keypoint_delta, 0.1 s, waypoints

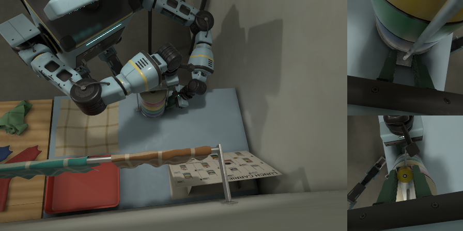R 71 867 486, 9 100 1, 25 -1 -97, 27. L 76 1086 488, -63 77 -11, -18 0 98, 28. Base. Camera 1106, 9 93 36, 99 -10 0

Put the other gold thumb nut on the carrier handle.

R508499501484499505487501494 L501499500506500474496500527 B500500500
